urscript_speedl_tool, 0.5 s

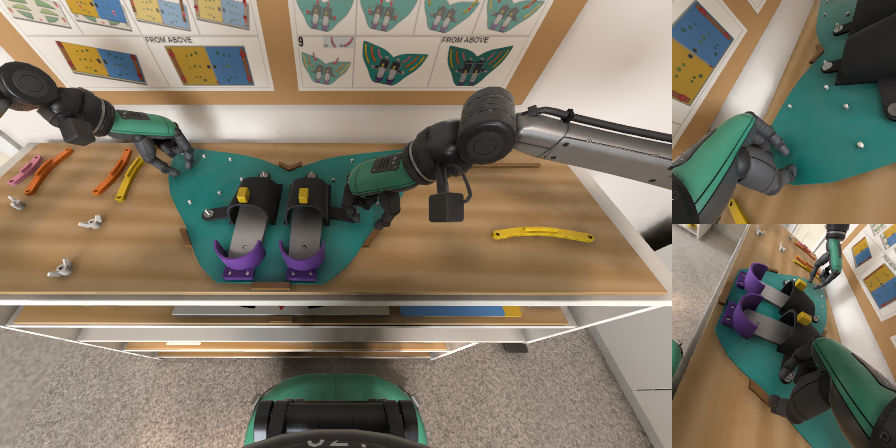R 51 344 250, 0 100 0, -93 0 36, 15, tips 15 23 124, 16 63 124, 6 43 74, -10 40 66, -21 39 59. L -329 357 395, 0 100 1, -71 0 -71, 6, tips 15 -32 123, 16 -62 124, 7 -44 70, -10 -41 62, -21 -40 56. Base. Head 0 43. Camera 387, 0 82 57, 100 0 0

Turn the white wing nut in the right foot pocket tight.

speedl(in_tool([-0.016, 0.024, -0.001, 0.00, 0.00, 0.00]), a=5) # right
rq_move(202) # right
set_thumb([0.000, 0.000, 0.000]) # right
set_index([-0.001, 0.015, 0.003]) # right
set_middle([0.000, 0.000, 0.000]) # right
set_ring([0.000, 0.000, 0.000]) # right
set_little([0.000, 0.000, 0.000]) # right
speedl(in_tool([0.000, 0.000, 0.000, 0.00, 0.00, 0.00]), a=5) # left
rq_move(231) # left
set_thumb([0.000, 0.006, 0.002]) # left
set_index([0.000, -0.006, 0.002]) # left
set_middle([-0.001, 0.000, 0.006]) # left
set_ring([-0.002, 0.000, 0.005]) # left
set_little([-0.001, 0.000, 0.005]) # left
set_base([0.000, 0.000, 0.000])
set_head([0.00, 0.00])
